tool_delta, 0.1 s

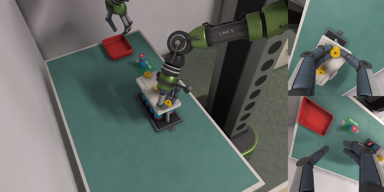R -144 653 932, 0 100 0, 87 0 -49, 35, tips 0 -26 145, 12 26 146, -12 26 146. L 44 726 576, 0 100 1, -60 1 -80, 16, tips 0 17 145, 12 -16 146, -12 -16 146. Base. Camera 1557, -4 76 64, 100 6 0

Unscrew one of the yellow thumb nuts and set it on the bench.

R500500500500500500501t500500500i500500500m500500500 L500500499499500420485t500486495i500510496m500508497 B500500500
